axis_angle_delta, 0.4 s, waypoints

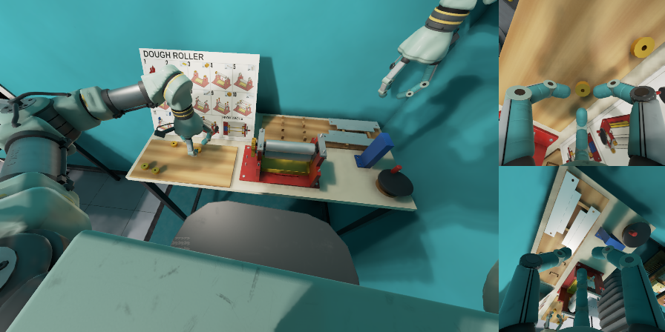R 622 -316 231, 0 0 -100, -100 -6 0, 36, tips 0 -26 147, 23 13 146, -23 13 147. L 464 277 39, 0 0 -100, 29 96 0, 38, tips 0 27 132, 23 -13 133, -23 -14 132. Base. Camera 97 13 510, 56 10 -83, 18 -98 0

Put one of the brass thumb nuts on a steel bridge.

right position: 0.0 0.0 0.0; rotation: 1.00 0.08 0.02 0.1; gripper: 3.7; thumb: 0.0 0.0 0.0; index: 0.0 0.0 0.0; middle: 0.0 0.0 0.0
left position: 0.0 0.0 -2.6; rotation: -0.75 -0.62 -0.23 0.1; gripper: 3.8; thumb: 0.0 0.0 0.0; index: 0.0 0.0 0.0; middle: 0.0 0.0 0.0
base: 0.0 0.0 0.0
